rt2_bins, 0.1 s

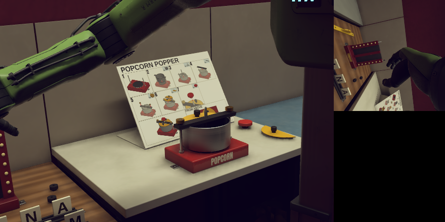R 247 -642 254, -66 -35 -66, 19 -93 31, 42, tips 15 18 124, 24 75 126, 6 75 125, -10 40 66. Base. Camera 638 225 528, -69 -67 -28, -68 73 -5

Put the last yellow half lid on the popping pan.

0 127 128 128 128 128 128 142 128 128 128 128 128 128 128 128 128 128 128 128 112 128 128
